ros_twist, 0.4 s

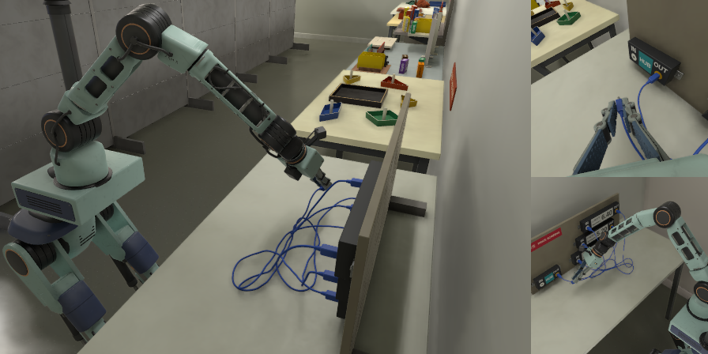R 630 271 112, 27 64 -72, 92 -39 0, 14. Base. Camera 845 -712 666, -32 82 -48, 93 38 2

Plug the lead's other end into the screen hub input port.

twist: {linear: {x: 0.020, y: 0.090, z: 0.017}, angular: {x: -0.01, y: 0.00, z: -0.75}}
gripper: {position: 0.008}
cmd_vel: {linear: {x: 0.000, y: 0.000}, angular: {z: 0.000}}
